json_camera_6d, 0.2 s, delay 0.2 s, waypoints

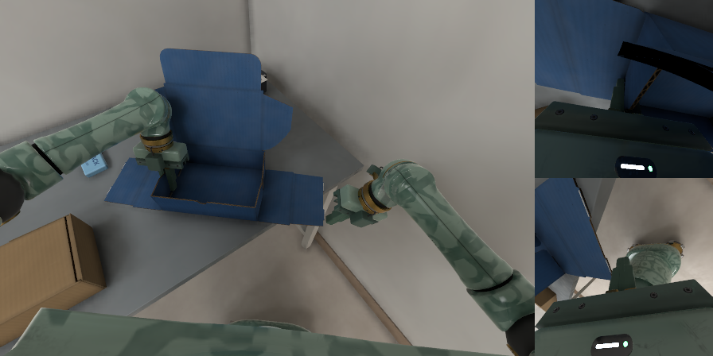R 163 105 598, -45 46 76, 88 35 31, 0. L -257 19 626, -4 79 61, 99 10 -7, 3. Base. Camera 545, 0 -56 -83
{"right": {"position": [0.163, 0.105, 0.598], "rotation": [0.119, -0.816, 0.566, 0.883, 0.347, 0.315], "gripper": 0.000}, "left": {"position": [-0.257, 0.019, 0.626], "rotation": [0.110, -0.601, 0.792, 0.993, 0.096, -0.066], "gripper": 0.003}, "base": [0.000, 0.000, 0.000]}

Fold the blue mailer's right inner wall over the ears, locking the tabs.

{"right": {"position": [0.133, 0.071, 0.549], "rotation": [0.126, -0.820, 0.558, 0.883, 0.350, 0.314], "gripper": 0.000}, "left": {"position": [-0.258, 0.026, 0.632], "rotation": [0.110, -0.590, 0.800, 0.993, 0.097, -0.065], "gripper": 0.000}, "base": [0.000, 0.000, 0.000]}
